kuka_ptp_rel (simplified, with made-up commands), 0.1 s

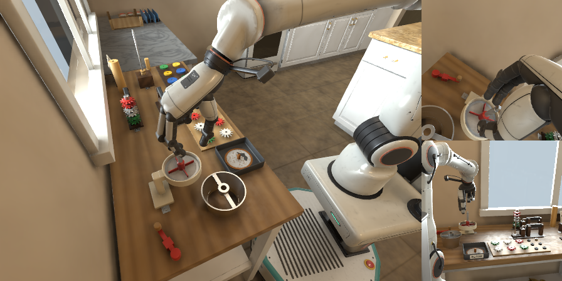R joints 14 -3 106 9 53 -51, 604 -52 1048, 0 1 -100, 98 21 1, 41, tips 21 36 176, 34 98 178, 9 98 178, -14 57 91, -31 55 83. Torso joints 416. Camera 623 316 1414, -13 -71 -70, -98 19 -1

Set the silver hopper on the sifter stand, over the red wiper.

PTP_REL {A1 -1.75, A2 -2.63, A3 3.75, A4 -1.18, A5 -2.20, A6 2.91}
GRIP(41.2)
